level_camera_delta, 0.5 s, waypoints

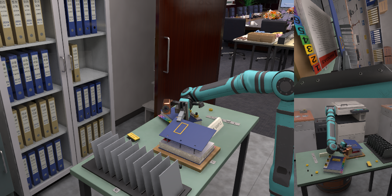R 160 578 1117, -37 22 -90, -13 -97 -18, 3. Base. Camera 695, 0 38 93, 100 0 0

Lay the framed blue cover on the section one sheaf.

R499519499504500496497 B500500500
